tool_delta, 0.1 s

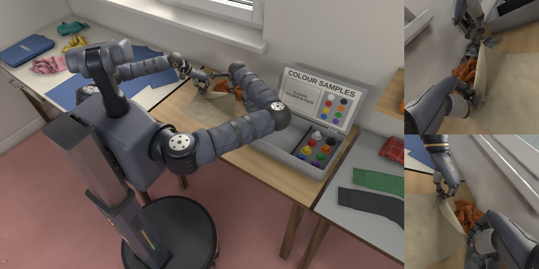R 45 887 1047, 0 100 0, -3 0 100, 0, tips 15 41 123, 16 55 124, 7 45 63, -10 43 56, -22 42 51. L -107 946 1147, 0 100 0, -99 0 -15, 0, tips 17 -49 120, 24 -56 124, 5 -55 124, -10 -43 56, -22 -41 51. Base. Camera 1006, -8 75 66, 99 11 0

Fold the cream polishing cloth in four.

R513485497500500500500t503522490i505478489m500499501r500500500l500500500 L505507499500500499501t501485493i498510496m500510495r499500500l500500500 B500500500
